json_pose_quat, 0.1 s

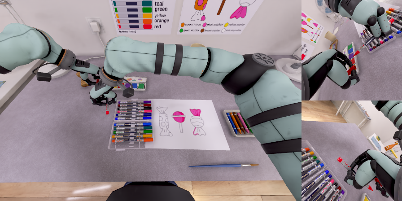R 482 160 68, 0 -1 -100, -19 98 -1, 0, tips 15 29 90, 16 47 91, 6 37 54. L 580 218 71, -1 1 -100, -31 95 1, 2, tips 15 -28 89, 16 -48 91, 6 -38 53. Base. Head 0 33. Camera 289 2 388, 55 0 -84, 0 -100 0
{"right": {"position": [0.482, 0.160, 0.068], "rotation": [0.002, 0.097, -0.995, 0.005], "gripper": 0.000, "thumb": [0.015, 0.029, 0.090], "index": [0.016, 0.047, 0.091], "middle": [0.006, 0.037, 0.054]}, "left": {"position": [0.580, 0.218, 0.071], "rotation": [0.003, 0.155, -0.988, -0.003], "gripper": 0.002, "thumb": [0.015, -0.028, 0.089], "index": [0.016, -0.048, 0.091], "middle": [0.006, -0.038, 0.053]}, "base": [0.000, 0.000, 0.000], "head": [-0.001, 0.576]}

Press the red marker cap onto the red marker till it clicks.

{"right": {"position": [0.470, 0.179, 0.072], "rotation": [0.002, 0.105, -0.994, 0.000], "thumb": [0.016, 0.035, 0.088], "index": [0.016, 0.042, 0.089], "middle": [0.006, 0.037, 0.053]}, "left": {"position": [0.580, 0.208, 0.071], "rotation": [0.002, 0.155, -0.988, -0.002], "gripper": 0.000, "thumb": [0.015, -0.033, 0.087], "index": [0.016, -0.044, 0.089]}}
